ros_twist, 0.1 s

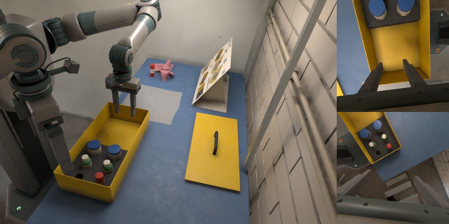R 503 -297 324, 0 0 -100, 84 -54 0, 128. L 477 97 134, 0 0 -100, -100 -9 0, 60. Base. Camera 860 -576 765, -21 75 -63, 94 32 6

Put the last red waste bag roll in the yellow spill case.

right_twist: {linear: {x: 0.000, y: 0.000, z: 0.000}, angular: {x: 0.00, y: 0.00, z: 0.00}}
right_gripper: {position: 0.128}
left_twist: {linear: {x: -0.044, y: 0.244, z: -0.014}, angular: {x: 0.00, y: 0.00, z: 0.00}}
left_gripper: {position: 0.060}
cmd_vel: {linear: {x: 0.000, y: 0.000}, angular: {z: 0.00}}
